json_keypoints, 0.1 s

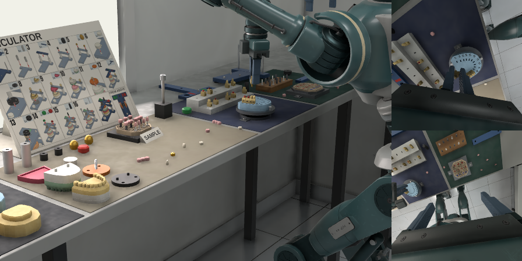R 325 -135 291, 0 0 -100, 0 -100 0, 110. L 361 124 101, 1 0 -100, -84 54 0, 13. Base. Camera -822 1534 553, 67 -67 -31, -70 -71 0
{"right": {"points": [325.3, -135.5, 410.9, 325.4, -70.4, 290.9, 325.2, -200.4, 290.8]}, "left": {"points": [359.8, 123.9, 221.3, 346.6, 133.4, 101.3, 374.5, 115.5, 101.4]}, "base": [0.0, 0.0, 0.000]}

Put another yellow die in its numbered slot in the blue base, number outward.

{"right": {"points": [325.3, -135.6, 410.8, 325.5, -70.5, 290.8, 325.2, -200.5, 290.8]}, "left": {"points": [334.1, 140.0, 222.3, 323.8, 150.5, 102.4, 344.6, 131.7, 102.2]}}
